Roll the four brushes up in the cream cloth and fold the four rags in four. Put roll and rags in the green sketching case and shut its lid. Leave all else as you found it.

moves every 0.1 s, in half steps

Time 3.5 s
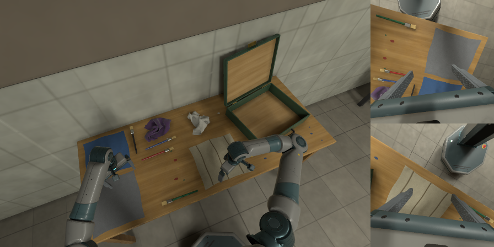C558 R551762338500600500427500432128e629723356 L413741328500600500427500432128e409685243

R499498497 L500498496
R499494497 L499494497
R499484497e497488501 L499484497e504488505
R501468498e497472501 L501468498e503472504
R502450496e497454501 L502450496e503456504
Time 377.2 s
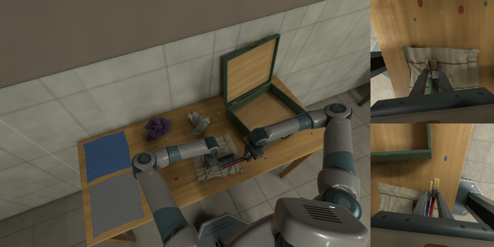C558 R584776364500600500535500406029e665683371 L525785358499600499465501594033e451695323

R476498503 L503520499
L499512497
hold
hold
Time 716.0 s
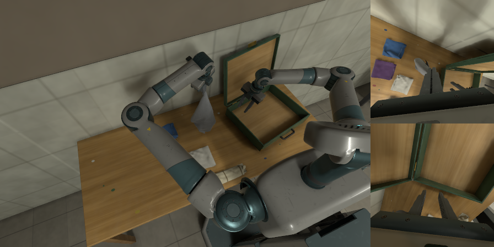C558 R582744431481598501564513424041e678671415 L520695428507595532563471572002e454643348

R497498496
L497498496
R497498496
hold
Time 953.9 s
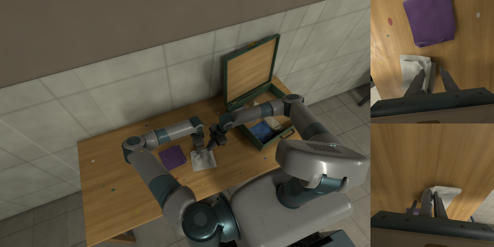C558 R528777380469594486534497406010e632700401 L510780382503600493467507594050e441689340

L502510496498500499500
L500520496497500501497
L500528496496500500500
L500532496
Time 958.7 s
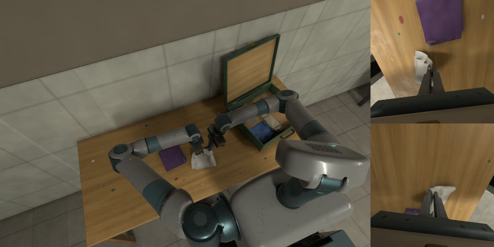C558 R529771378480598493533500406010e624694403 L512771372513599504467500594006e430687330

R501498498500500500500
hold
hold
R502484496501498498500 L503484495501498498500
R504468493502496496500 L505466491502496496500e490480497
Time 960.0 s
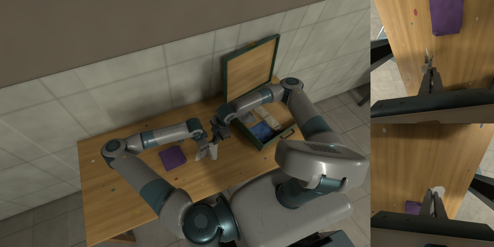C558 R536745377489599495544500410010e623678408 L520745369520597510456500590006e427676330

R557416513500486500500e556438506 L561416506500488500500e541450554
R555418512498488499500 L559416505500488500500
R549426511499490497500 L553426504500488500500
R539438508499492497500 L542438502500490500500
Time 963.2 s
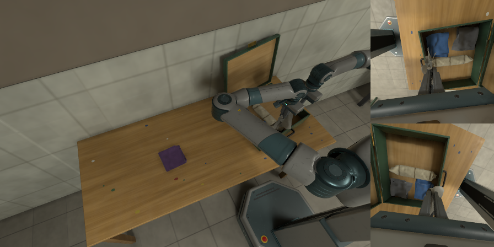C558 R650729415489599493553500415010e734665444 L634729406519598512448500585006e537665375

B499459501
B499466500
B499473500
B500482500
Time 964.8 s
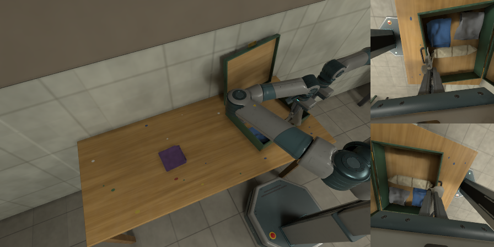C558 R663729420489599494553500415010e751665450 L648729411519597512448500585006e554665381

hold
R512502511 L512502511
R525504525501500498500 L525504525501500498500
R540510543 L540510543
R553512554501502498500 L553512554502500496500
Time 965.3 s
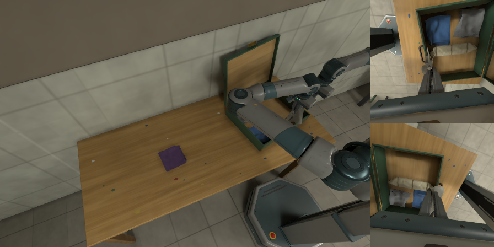C558 R666730423490599494553500415010e755665449 L651730414520597512448500585006e557666383

R559514560502502496500 L558514561
R561514563 L558514564504500497500
R559516562 L558514564504500497500
R554518559504500497500 L554518559
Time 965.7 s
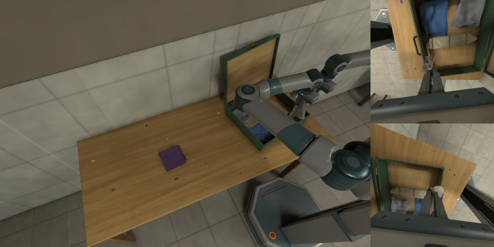C558 R676732434491599494552500415010e766666447 L660732425521597513448500585006e566668390

R542532544502502496500 L542530544502500496500
R528546529500500496500 L529546527500500496500
R514562512 L512562511498500495500
R504570502497500496500 L504570502497500496500
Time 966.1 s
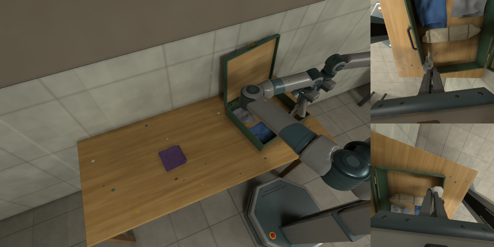C558 R682739441493600494552499415010e771670445 L666739431523597512448502586006e572674393

R501574498497500496500e492536498 L499574497497500496500e502546492
R500574496497500496500e489536499 L499574497497500496500
R500570500495500497500e485536499 L498570499495502497500
R496566503495500497500e482534499 L495566504495502497500
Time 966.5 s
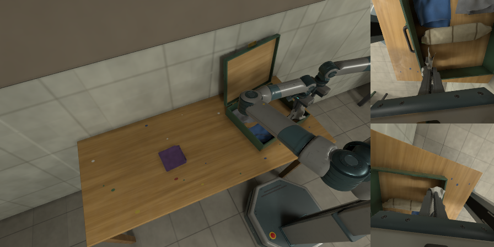C558 R682752440495600492552496415010e769676444 L666752431524596510449504586006e572681392

R492556511493500496500 L492556511493502496500
R486550517493500496500 L487550516492500493500
R483542523493500496500 L484542521494500494500
R481538526496500495500 L481538526496500495500
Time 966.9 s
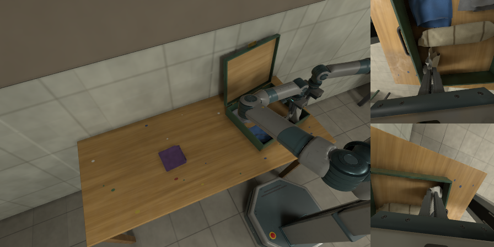C558 R680761443497599487552491415010e765680445 L665761434527596505450510586006e572687390

R481536526496500495500 L482536529495500497500
R482536529 L480536528
R481534531496500498500 L480536528496500498500
R481536531496500498500 L480534528497500496500
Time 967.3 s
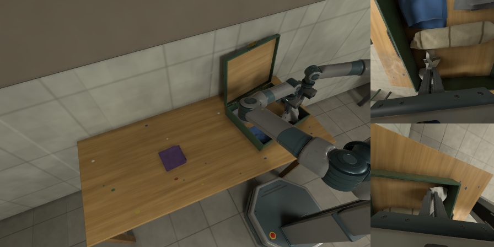C558 R677767448499599485552487415010e760684445 L662767439529596502450513586006e573690389

R482536529496500498500 L480536528497500496500
R480536528 L480538528
R482536529498500499500 L480538528496500498500
R482536529496500498500 L482536529
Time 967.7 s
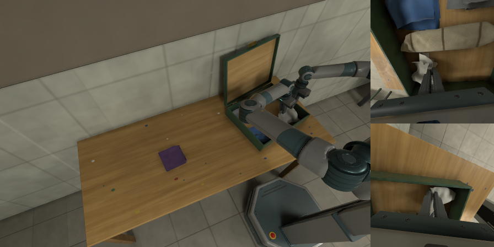C558 R674774454501598482552484416010e754687446 L659774444530595500451515586006e575694389

R484536525 L483534527496500498500
R483532523497500496500 L485532524496500498500
R487530520497500496500 L487528520496500498500
R488526518 L486526517496500498500
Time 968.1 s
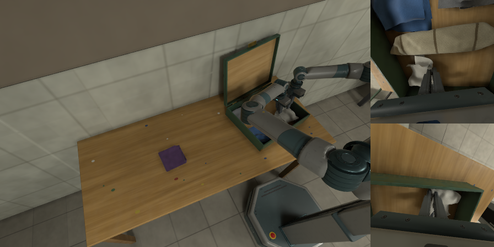C558 R671780458502598480552481416010e747690445 L656779449531595498451518585006e578697389

R490522515496500498500 L488522514
R492516511 L492518511499500497500
R494510506
hold
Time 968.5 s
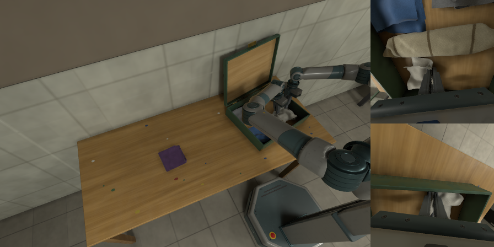C558 R670783460503597478551479417010e744692445 L654783451533594496451520585006e580699389

L499500497500500500500
hold
L499498497
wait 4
L498498499
hold
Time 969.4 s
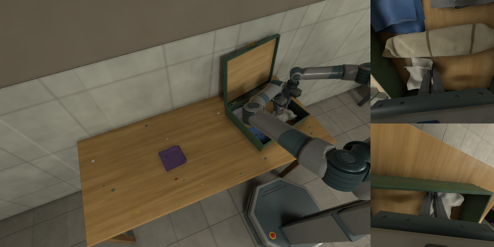C558 R670783460503597478551480417010e743692445 L654783451533594496451520585006e580699389

hold
hold
R503488495 L502488492
R506478489504500502500 L504476489504500502500
R509464484505500503500e524478506 L507462483505500503500e485476503
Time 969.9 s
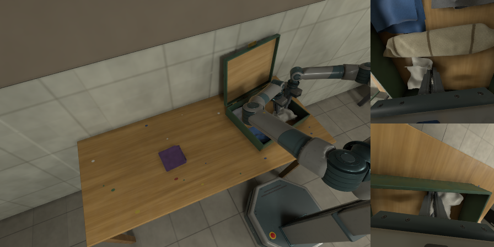C558 R670782460503598478551480417010e744692445 L654782451532595497451520585006e579699389

R512454479507500504500 L510454478507500504500e482470504
R513448475507500504500 L513448477507498504500
R513446473509500505500 L513446475507498504500
R515446472507500504500 L515444472507498504500
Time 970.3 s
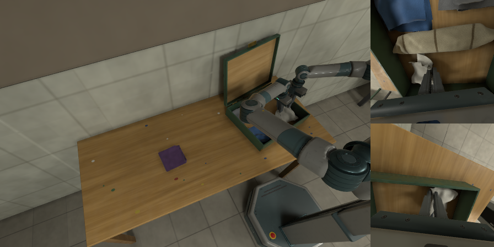C558 R672775457500599483552485416010e751687446 L656774448530595501450515586006e576693389

R517442468507500504500 L518442467507500504500
R518440467507500504500 L517440464507500504500
R520438463507500504500 L517438464506500506500
R520438463505500503500 L518440462504498505500
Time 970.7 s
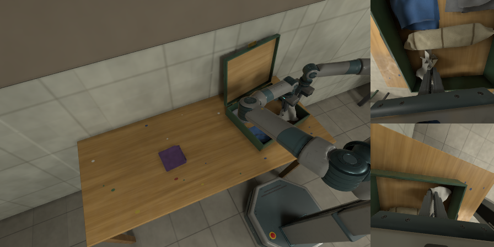C558 R675765452498599487552490415010e759682446 L659765443527596505450510586006e573688390

R520438463505500503500 L519438465505498503500
R519442465 L519442465e493462508
R517444466502500501500 L518442467504500502500e495462509
R516442467502500501500 L518442467
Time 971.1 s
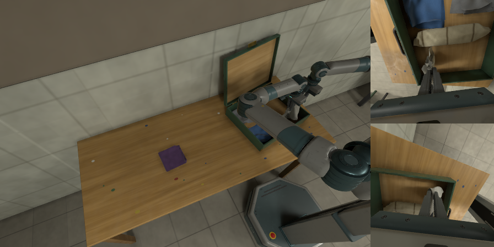C558 R678756446496599490552494415010e765678445 L663755437526596508449506586006e571682391

R517444468502500501497e523468499 L516444467
R515450472 L514450471502500501500
R513460477 L513460477
R507474483 L507474483
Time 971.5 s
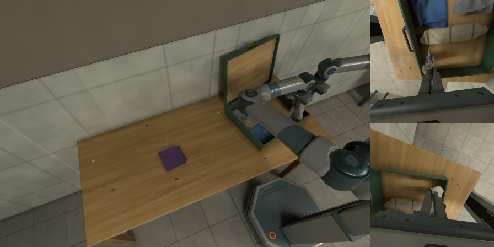C558 R681747442495600491552495415009e769673445 L665747433525596509449505586006e571677392

L503486490
R500494496500500500500
hold
hold
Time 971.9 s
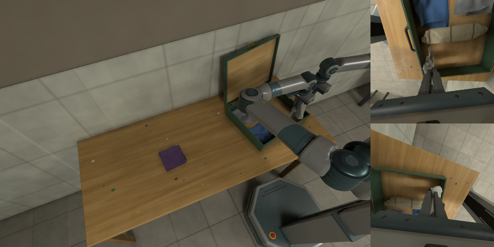C558 R681746441495599491552495415009e769672445 L666746432525596509449505586006e571677392

hold
hold
R497498496
hold
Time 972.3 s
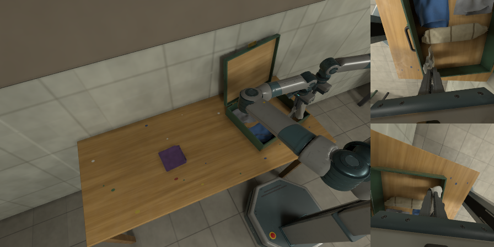C558 R681746441495599491552495415009e769672445 L666746432525596509449505586006e571677392

hold
hold
hold
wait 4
R499500497 L499500497
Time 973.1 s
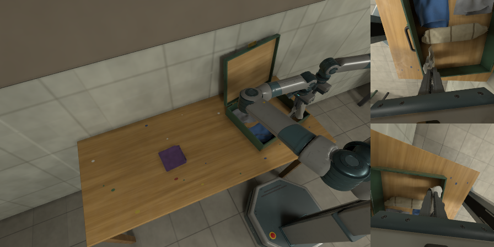C558 R681746441495599491552495415009e769672445 L666746432525596509449505586006e571677392

R499510497 L499510497
R498522499498500499500 L498522499498500499500
R497534505496500498500 L495534504
R492540511 L492540511496500498500
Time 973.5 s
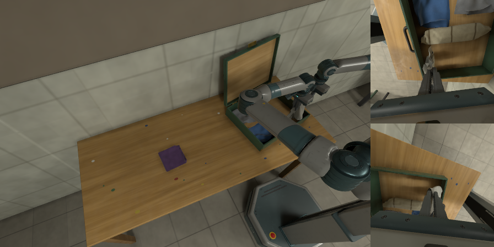C558 R681750442496599490552494415009e768674445 L666750433525596508449506586006e572679392

R485538524496502498500 L485540524496500498500
R477534533495500497500 L477534533496500495500
R474528543495500497500 L472528542496500495500
R471526545495500497500 L469526544496500495500
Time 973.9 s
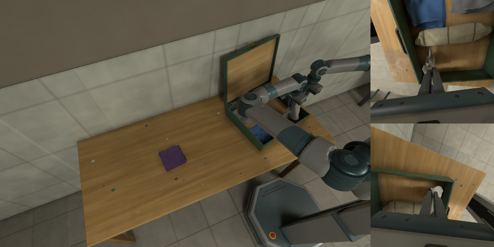C558 R677756448497599487552490415009e764677446 L662756439527596505449510586006e572683391

R470524547497500496500 L470524547495500497500
R471524545497500496500 L471524545495502497500
R471526545497500496500 L471526545
R471528544 L471528544
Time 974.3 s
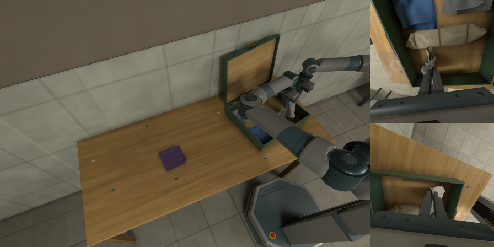C558 R673760456500599484552486416009e756680447 L657760447529596502451513586006e573685391

R471528544498500499500e450514504 L471528544
R474530543e455512503 L472528542500498500500
R475530541e452510504 L473530540
R476532539e454518500 L474532538
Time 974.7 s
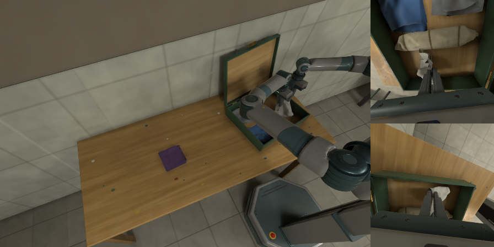C558 R668766463500599483552485416009e748682448 L653765454529596501450514586006e575688391

R476532539e455520498 L474532538
R477532538504500502500e454518500 L475532537
R476532535e458518498 L476532535504500502500
R479534534505500503500 L479534534
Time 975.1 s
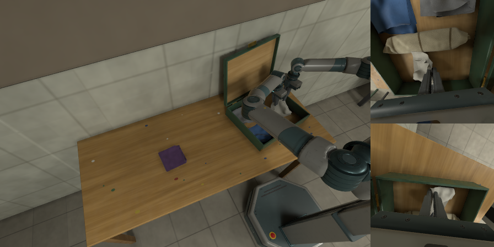C558 R664771470499599483552486416009e742684447 L649771460529596502450513586006e578690392

R480534532506500501500 L480534532505500503500
R480534532506502501500 L480534532505498503500
R480532528505500503500 L479532530505498503500
R484530525505500503500 L481530526505498503500
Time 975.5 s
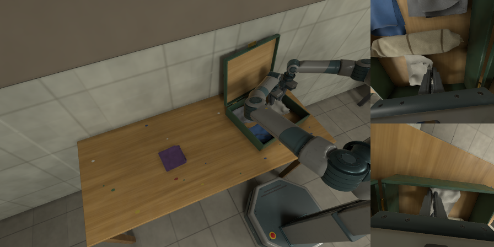C558 R661777475498599486552489415009e736688447 L645777466527596504450511586006e581693393

R486528522505500503500 L484528521505500503500
R487526520507502504500 L488526518505498503500
R489522517 L490522515505498503500
R492518511 L492518511
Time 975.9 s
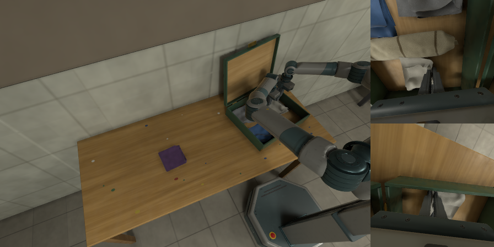C558 R659782479496599488552492415009e733690446 L643782469526596506449508586006e584695393

R494510506504500502500 L494510506504500502500
L496504503
R500500500
hold
hold
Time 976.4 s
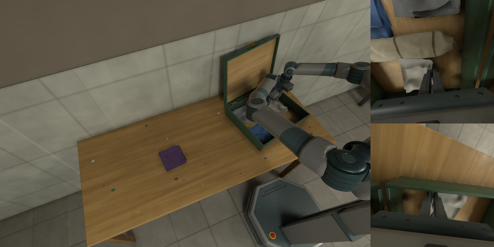C558 R658783479496599490552493415009e732691445 L643783470525596507449507586006e585696393

hold
R498496499 L498498499
R497496501502500501504 L497498501502500501507
R496496503 L496496503
R496496503503500504509 L495496504503500504516e507492504
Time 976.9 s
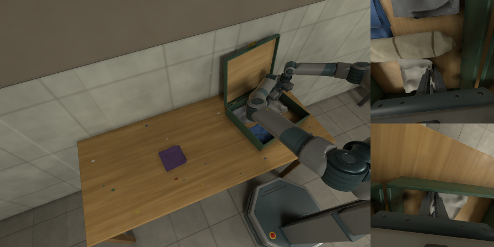C558 R658783480495599490552494415014e732691445 L643783471525596508449506586013e585696393

R495496504 L495494504e510490508
R497496505503500504504 L497494505503498504504
R493494508503500504500 L494494506504498505500
R492492510505500503500 L492494510
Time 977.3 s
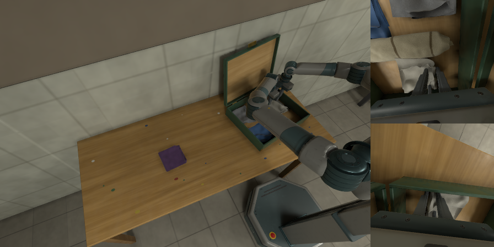C558 R657783481493599491552496415026e733691445 L642782472523597509449504586026e585694394

R491492513507500504500 L491492513507500504500
R489490517509500505500 L490492515507500504500
R488492518511500506500 L488492518511498506500
R485492519511502508500 L487492520512498507500
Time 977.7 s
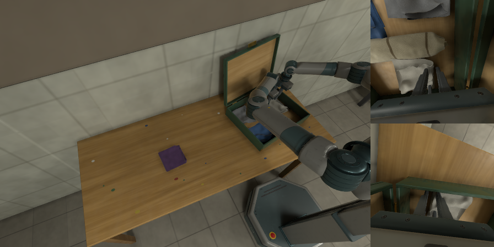C558 R656782484491599495552501415026e733691446 L640782475521597513448499586026e585693394

R489486517511502506500 L489486517512498507500
R492476511509502505500 L489476512
R494462506507500504500 L493464505507500504500
R500454500505500503497e511476508 L498454499505500503497
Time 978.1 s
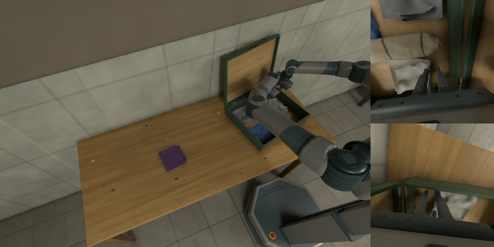C558 R654779487488599501551507414026e735690446 L639778478517597519448493585026e583691394

R509454484502500501500e518474508 L507454483502500501500
R517458466498500499500 L516456467498500499500
R524462452495500497500 L523460453495500497500
R528466445495500497497 L528466445495500497497
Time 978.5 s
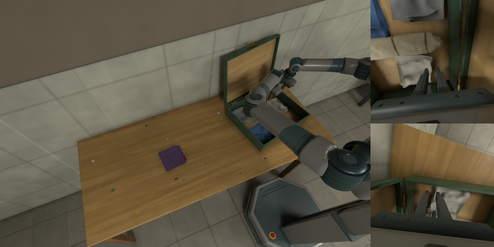C558 R656772483488599501551507414023e740685447 L641771474517597519448493585023e579688394

R525470445495498497500 L525472445495500497500e483484498
R522476455495498497500 L522476452495502497500e488488498
R515484469 L515484469
R507492483496500498500
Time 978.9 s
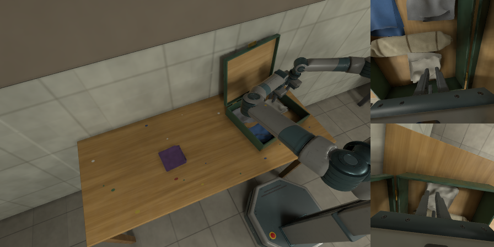C558 R660768475489599499552505415020e746683447 L644768466519597516448495585020e576685393

R502496492
hold
hold
R502504492500500500496 L501504489497500501496
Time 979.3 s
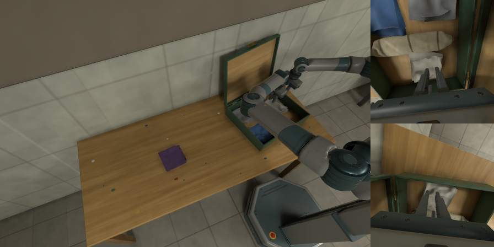C558 R660768475489599498552503414020e746683447 L645767466519597516448496585020e576685393

R504512484497500501500 L505512482497500501492
R509522475497500501494 L507522474496500503494
R512530470495500502500 L510530469495500504495
R515534465495500502497 L512534466493500505500
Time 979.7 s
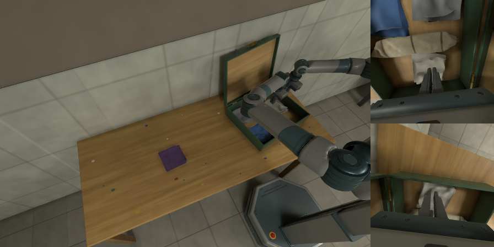C558 R661771472489599496552502414010e748685447 L646771463518597514448497585005e577687392

R516536463 L514536462493500505497
R514536467497500501497 L512536466494500503500
R511534472497500501500 L510534469495500504500
R508534482 L506532481
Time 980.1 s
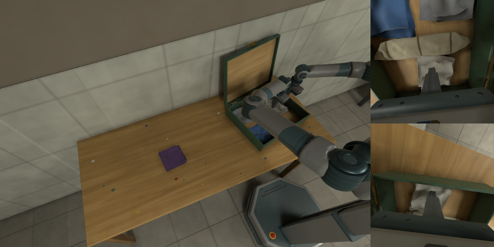C558 R664777467488599494552501414000e750689445 L648777457515598510448499586000e579690392

R504530489e495514497 L502530488
R502528492 L499528493
R500524496 L500524496
R499518497 L500518496
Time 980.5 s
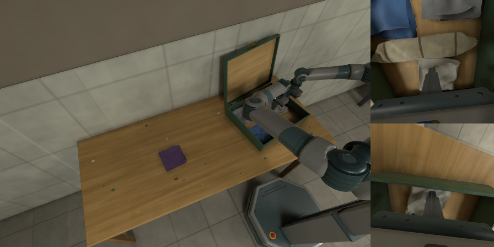C558 R664782466488599493551500414000e750691445 L648782456514599509448500585000e580693392

R499516497 L499514497
R500512496 L499512497
R499508497 L499510497
R499504497
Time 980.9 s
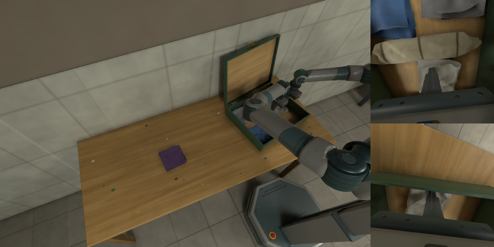C558 R664785465488599493551500414000e750693444 L648784456514599509448500585000e580695392

hold
hold
R504500493500498500500 L505502491e504498502
R508500486 L509502484
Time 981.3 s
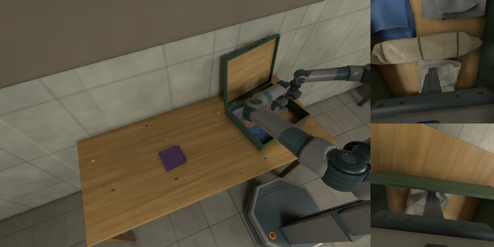C558 R665785465488599493552500415000e750693444 L649784456514598510448499585000e581695392

R513500477500496500500 L514502474498498499500
R516500470 L516502467498496499500
R518500467500496500500 L518502462
R519500465500496500500 L518502462500496500500
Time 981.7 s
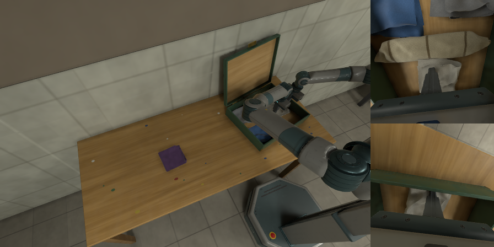C558 R667785461488599493554501416000e753693444 L651784451514598509447500585000e580694391

R519500465498496499500 L521502461500496500500
R519500465498496499500 L521502461500494500500
R519500465498496499500 L521502461
R519500465500496500500 L522502460498496499500
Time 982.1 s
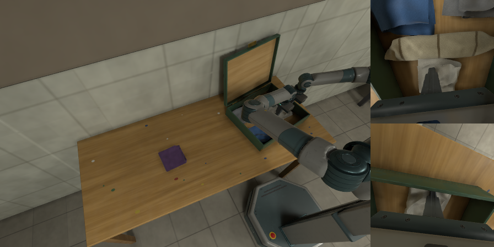C558 R670785456488599493556500417000e757693443 L655784446514598510444499583000e579696391

R519500465500496500500 L522502460498496499500
R519500465500494500500 L521502461500494500500
R519500465 L521502461
R519500465500496500500 L519502460500496500500e501504498
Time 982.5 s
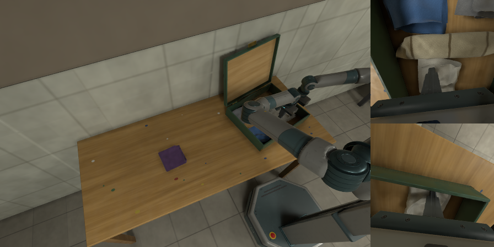C558 R673785451488599493558501418000e761693442 L658784440514598511442499581000e579697390

R519500465498496499500 L519502460498496499500
R519500465498496499500 L521502461498496499500
R516500470500496500500 L518502467
R513500475500496500500e510496499 L515502472500496500500
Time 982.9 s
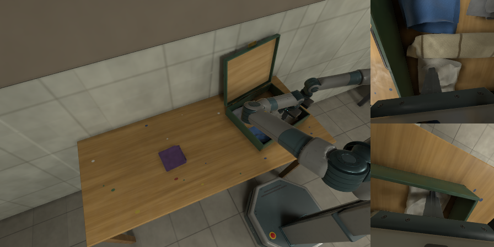C558 R676785446489599492560501420000e765693441 L661784435514598511440500580000e579697390

R509500484 L509502480
hold
R501500494 L502502492
hold
hold
